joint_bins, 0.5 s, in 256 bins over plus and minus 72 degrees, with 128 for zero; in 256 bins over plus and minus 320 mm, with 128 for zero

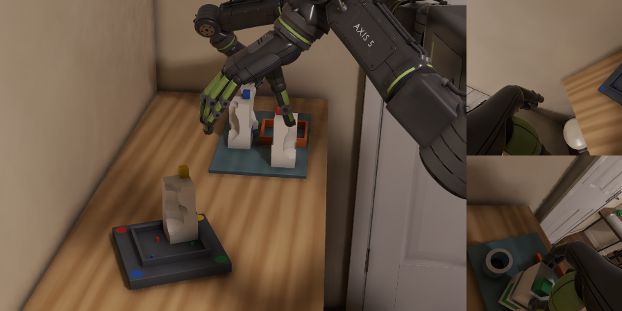R joints 92 56 -116 40 85 -104 139, 410 -638 143, -1 -1 -100, -92 -40 2, 49, tips 15 16 124, 24 80 126, 6 80 125, -10 40 63, -21 39 57. L joints 106 55 -70 112 80 -97 54, 465 226 409, 0 0 -100, -100 0 0, 96, tips 15 12 123, 21 -106 124, 4 -106 125, -13 -107 122, -28 -104 102. Torso joints 450. Base. Camera 545 1204 823, -5 -90 -43, -100 6 0

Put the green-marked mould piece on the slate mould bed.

135 128 121 130 131 126 127 89 128 128 128 128 128 128 128 128 128 128 128 126 128 128 127 129 128 127 128 128 128 128 255 128 128 128 128 128 128 128 128 128 128 128 128 128 128 128 128 128 128 128
